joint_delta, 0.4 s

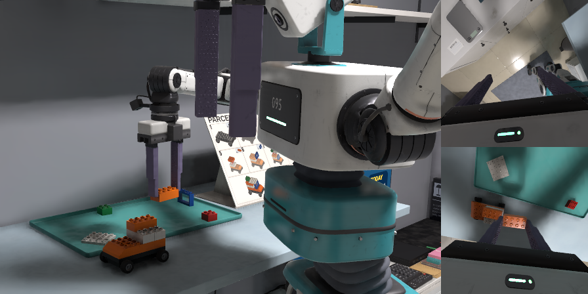R joints 62 86 -53 136 95 -98 105, 295 -338 149, -1 0 -100, -83 -56 1, 62. L joints -6 133 24 82 132 -107 10, 372 427 428, 0 0 -100, 0 -100 0, 128. Torso joints 390. Base. Camera 537 1010 507, -26 -95 -18, -96 27 2

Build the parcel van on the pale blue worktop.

R537295449452433444681490 L502501501500501498501500
